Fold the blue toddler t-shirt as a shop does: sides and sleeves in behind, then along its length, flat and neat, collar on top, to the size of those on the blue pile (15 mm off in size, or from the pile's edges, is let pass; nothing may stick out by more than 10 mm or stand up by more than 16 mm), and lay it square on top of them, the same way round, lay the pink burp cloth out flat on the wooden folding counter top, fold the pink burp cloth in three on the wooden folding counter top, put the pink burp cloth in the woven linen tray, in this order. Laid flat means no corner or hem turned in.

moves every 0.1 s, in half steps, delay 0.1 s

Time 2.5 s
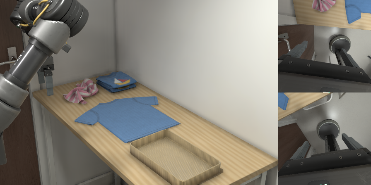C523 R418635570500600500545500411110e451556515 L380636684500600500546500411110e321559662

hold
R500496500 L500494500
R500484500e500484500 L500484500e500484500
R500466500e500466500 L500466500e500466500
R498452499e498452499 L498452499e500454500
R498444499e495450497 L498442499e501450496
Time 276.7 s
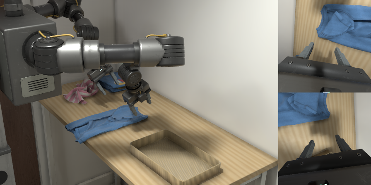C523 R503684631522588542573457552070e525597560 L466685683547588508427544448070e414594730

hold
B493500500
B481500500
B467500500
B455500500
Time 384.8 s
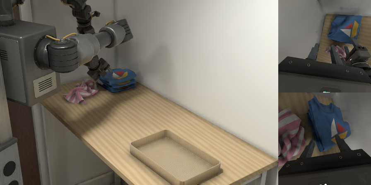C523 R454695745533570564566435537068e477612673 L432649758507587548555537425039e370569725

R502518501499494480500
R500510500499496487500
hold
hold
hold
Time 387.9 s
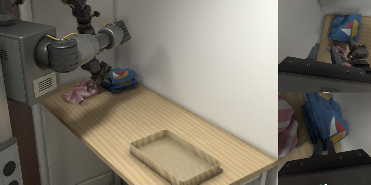C523 R459699745539565565555427540016e475614673 L432649758507587548555537425039e370569725

R497502498500500500492
R497502498500500500492
R497502498
R497502498
hold
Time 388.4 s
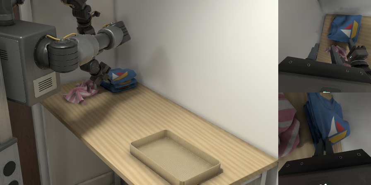C523 R458699745539565565555427540008e475615674 L432649758507587548555537425039e370569725

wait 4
R500500497
R502500494
R503500492
R506500492
R504500491
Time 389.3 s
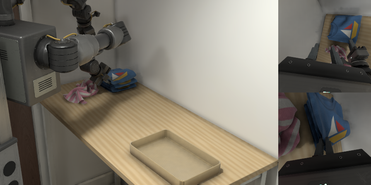C523 R458699744539565565555427540008e475615673 L432649758507587548555537425039e370569725

R504500491e503494500
R504498491
R505498493
hold
L500500500
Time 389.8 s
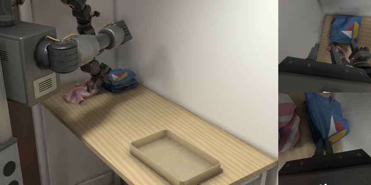C523 R459699742539565565555427540008e476614673 L432649758507587548555537425039e370569725

hold
hold
R500500500500506500500
R500500500500512500500
R497500500500518500500
R496500502500522500500
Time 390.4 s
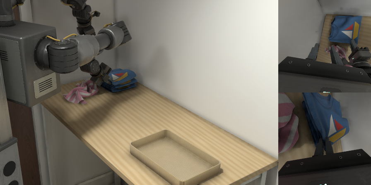C523 R460699742541565564557427538008e475615674 L432649758507587548555537425039e370569725

R499500502500524500500
R499498502500524500500
R499498502500522500500
R499498502500518500500
R500500500
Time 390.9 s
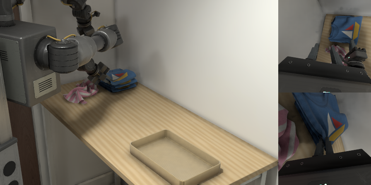C523 R459699742552565555563427526008e466619677 L432649758507587548555537425039e370569725

hold
hold
hold
R498500499500492500500
R498500499500482500500
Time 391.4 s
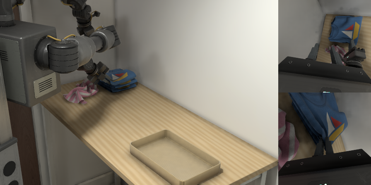C523 R459699742555565553564427523008e463620678 L432649758507587548555537425039e370569725

R501500498500474500500e543478484
R501500498500470500500
R500500497500472500500
R498500496500476500511
R500496500500486500500
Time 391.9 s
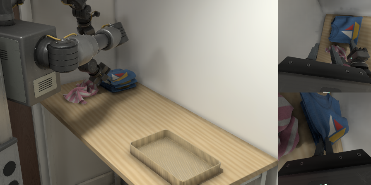C523 R459699742543565563558427536008e473616674 L432649758507587548554537425039e370569725

R502494501500494500522
R502492501
R500492500500500500511
R494490498
R487492494499500502509
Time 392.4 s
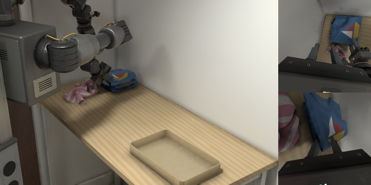C523 R459698742539565565555427540041e476614673 L432649758507587548555537425039e370569725

R484492491
R483492493500500500504
R486490500502496504500
R486486510503494507504
R486484520503494510500
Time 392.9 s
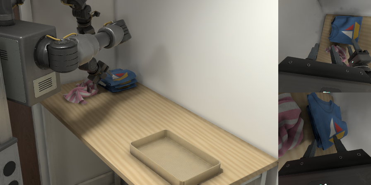C523 R456696741537565566556427540054e476613673 L432649758507587548555537425039e370569725

R482484526501494508500
R478484531501492508500e499484502
R475484536503492510504
R476486537503492510500
R477490535503494510500
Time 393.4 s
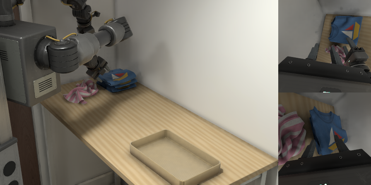C523 R451692748528567569559431542062e477610673 L432650758507587548555537425039e370569725

R479496534503494507500
R479500534502496504500
R477502535503496502500
R475502536503496502500e475506514
R476502534503496502500e472502512
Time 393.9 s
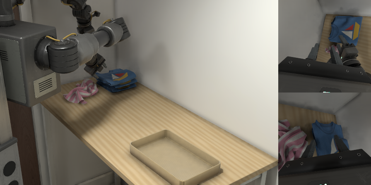C523 R445691757522566572560433544062e474611674 L432649758507587548555537425039e370569725

R478502531503496502503
R483506524503498502500
R486508520503498502500
R494512513
R499518509
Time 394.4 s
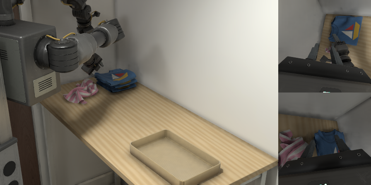C523 R440692764519565574561433544065e468613677 L432649758507587548555537425039e370569725

R499526504
R500526503
R502516501
hold
R500500500
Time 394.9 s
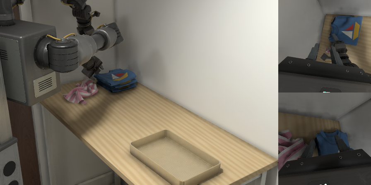C523 R440697766518565574560433543065e467617677 L432649758507587548555537425039e370569725

hold
hold
R503502502500500500497
R508506506500500500493
R510508507
R508506506500498500491
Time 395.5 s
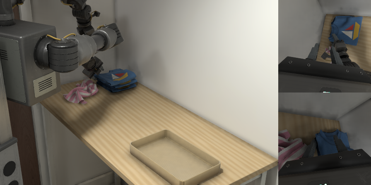C523 R441698767518565574560433543058e467618677 L432649758507587548555537425039e370569725

hold
R500498500500500500489
R495496497
R492494497500500500490
R493496495
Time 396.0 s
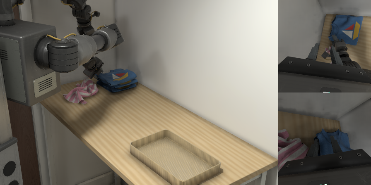C523 R441698767518565574560433544031e467618677 L432649758507587548555537425039e370569725

R493498495500500500490
R493502495
R493502495500500500491
R495502497
R495500497500500500495
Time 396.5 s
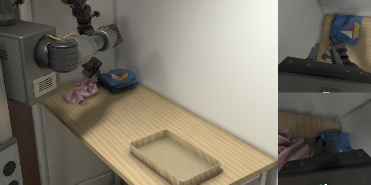C523 R440698766518565574560433544008e467618677 L432649758507587548555537425039e370569725

hold
R497500498
hold
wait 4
R502498501
R504496505
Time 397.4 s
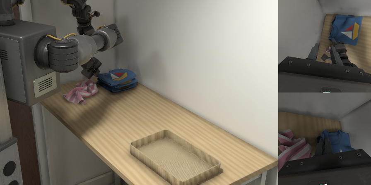C523 R439698765518565574560433544005e466618677 L432649758507587548555537425039e370569725

R506494509
R506492509
R507494510
R509498509e496494502
R508502506
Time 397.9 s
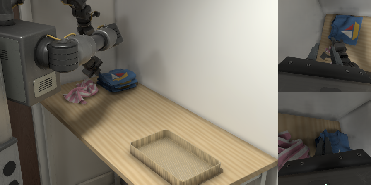C523 R440697767518565574560433544005e466618677 L432649758507587548555537425039e370569725

R507502505
hold
hold
hold
R502498501500500500513
R505496503500500500523
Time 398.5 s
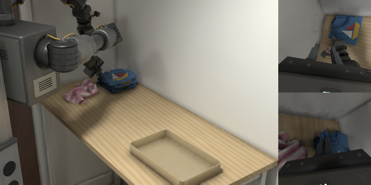C523 R442697768518565574560433544005e466618677 L432649758507587548555537425039e370569725

R507496505
R505496503500500500522
R500494500
R493494495501500498506
R489494492
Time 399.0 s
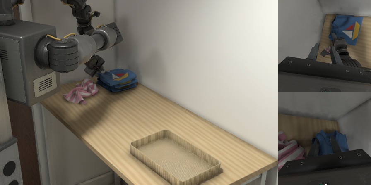C523 R443697769518565574560433544036e466617677 L432649758507587548555537425039e370569725

R485494490500500500503
R486494488
R489494487
R496490485499502502500
R502486480496502502500
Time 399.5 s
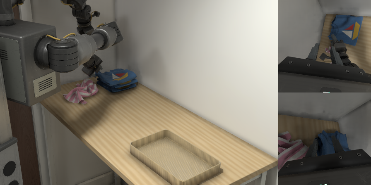C523 R439695767518565574560433544045e466616677 L432649758507587548555537425039e370569725

R508484471494504501500
R512482462494504501497
R517482456493504503500e529472491
R519482452493502503495
R519486452493502503500
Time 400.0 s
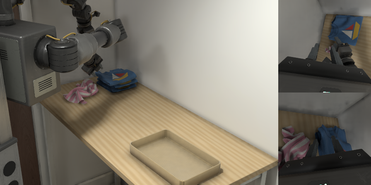C523 R442691759519568571563436545042e472611675 L432649758507587548555537425039e370569725

R519490452493504503500
R518494454493504503500
R517500456493502503494
R516502453492502504500
R519502452492502504496
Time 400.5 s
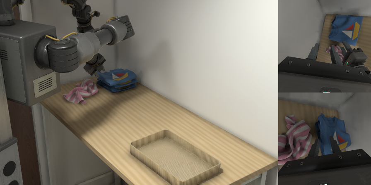C523 R446689747519572567565440547034e480607671 L432649758507587548555537425039e370569725

R520500451492502504500e529488484
R517502451492502504495e524484483
R518502454492504504500
R516502457492504504495
R513500465492502504500
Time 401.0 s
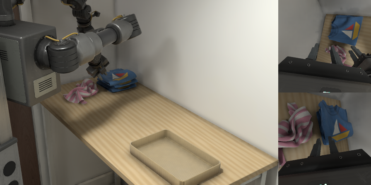C523 R451689734517577561568446549025e487605666 L432649758507587548555537425039e370569725

R510500473492502504500
R506500485
R502500494
hold
hold
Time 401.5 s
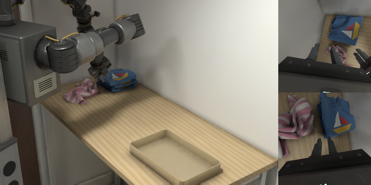C523 R453689728516580557570450550020e491604663 L432649758507587548555537425039e370569725

R498504503494500508494
R497510505490498517490
R497514508489498522500
R497518510489500522495
R496518512487500522500
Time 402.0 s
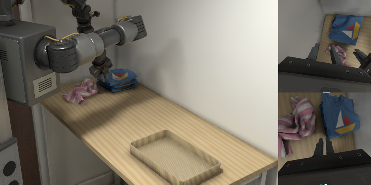C523 R453691729508584553574459553010e494606661 L432649758507587548555537425039e370569725

R495518514487498522500
R495520514488498521500
R495520514489500522493
R496518512489500522500
R499518512488500521500
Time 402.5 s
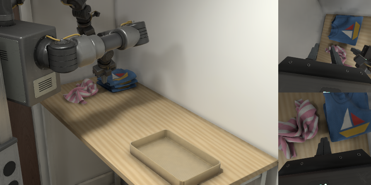C523 R452696733491590543580480557000e496611660 L432649758507587548555537425039e370569725

R497516510488500521500
R496516509488500521500e494516505
R501516508e494510505
R504514508
R503512507
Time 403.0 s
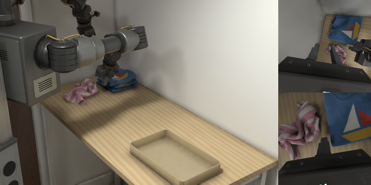C523 R452700736476591534581500558000e495615660 L432649758507587548555537425039e370569725

R501510506
R500506503
R502502501499500502500
hold
hold
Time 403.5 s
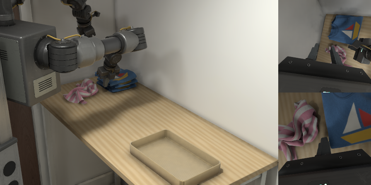C523 R452703737476591534581500558000e494617661 L432649758507587548555537425039e370569725

hold
R502500501
R505500503
R510500507
R511498508
R511498508
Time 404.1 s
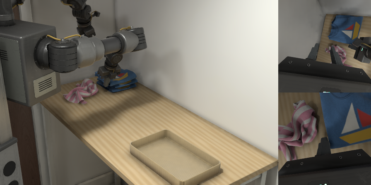C523 R453703738475591534581500558000e494617661 L432649758507587548555537425039e370569725

R511500508
R510500507
R508500506
hold
R502500501
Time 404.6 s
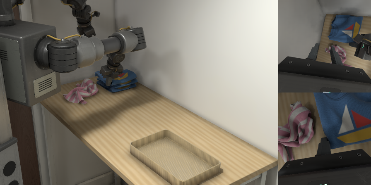C523 R456703739475591534581500558000e493617662 L432649758507587548555537425039e370569725

hold
hold
R498494489
R495488479
R495482472
R497480473503498500510
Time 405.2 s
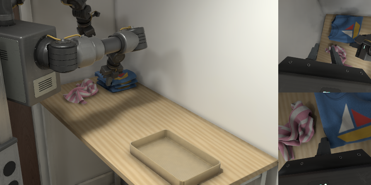C523 R456702738476591534581500558000e495616660 L432649758507587548555537425039e370569725

R506478477507490493506
R516476484511484488509
R526472491515480486500
R532470496516478484512e522472476
R538470498516478484500e523470475
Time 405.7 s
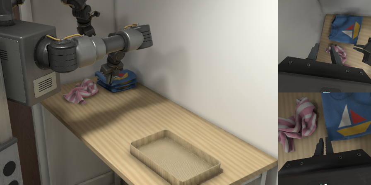C523 R458696733478590538575490565008e501612655 L432649758507587548555537425039e370569725

R542470500516478484508e520470475
R542472503516480484500e521480473 Le502496497
R543478506516480484506e520486475
R539480511516478484500
R535490513517478483505
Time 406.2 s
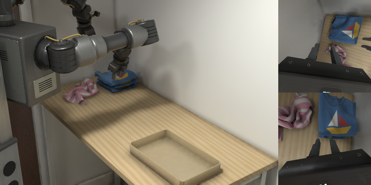C523 R469688733482586548559471575030e506606648 L432649758507587548555537425039e370568724

R531494515515480479500
R528498515512480476505
R529498518511480474500
R529500518511480474504
R529500521511480474500
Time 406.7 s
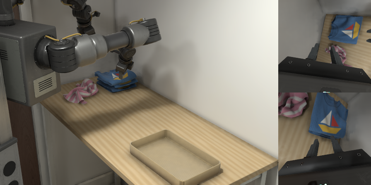C523 R477687737489583555537452580040e507604646 L432649758507587548555537425039e370568724

R528502520511480474505
R527500521512480472500
R527502521512480472503
R524502522511480474500
R524504522510480473503
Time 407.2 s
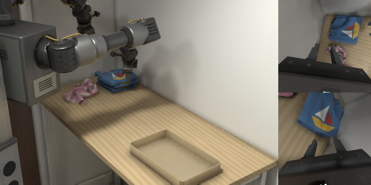C523 R484687743497578562509438578052e507604647 L432649758507587548555537425039e370568724

R521502522511480474500e493500510
R519504521511480474500
R516502519511480474500e500512500
R514504518511480474500e505526496
R512508518508484479500
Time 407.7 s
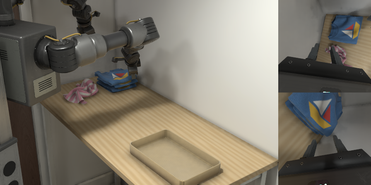C523 R489688748503572569480432571055e505605649 L432649758507587548555537425039e370568724

R508512520505490486500
R504518522503494490500
R503522524503496490500
R503524524503496490500
R501524523503494490500
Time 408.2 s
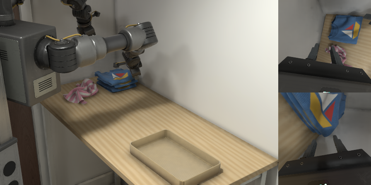C523 R491692754506568573464433565055e503611652 L432649758507587548555537425039e370568724

R502520518503494490500e489528509
R500516514501494491500e493528507 Le500500500
R500508510502496494500e496514502
Re498508503
hold
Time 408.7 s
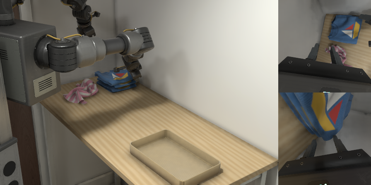C523 R492697758508567574455436562055e500617655 L432650758507587548554537425039e370569724

hold
hold
R499500502500502500497
R497500505
R493500507500500500493
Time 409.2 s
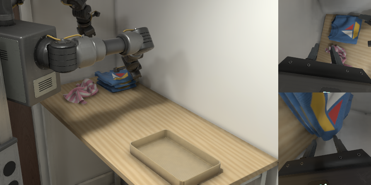C523 R491697759508566574456436562052e500617655 L432649758507587548555537425039e370568724

R493500507500500500490
R495500507
R495500507500500500491
hold
R496502502500500500490
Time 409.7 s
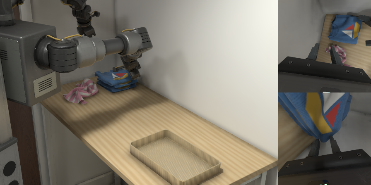C523 R490697760508566574456436562033e499617656 L432649758507587548555537425039e370568724

R499504502
R500506500500500500490
R501506498500500500490
R501504498500500500493
R501504498500500500493
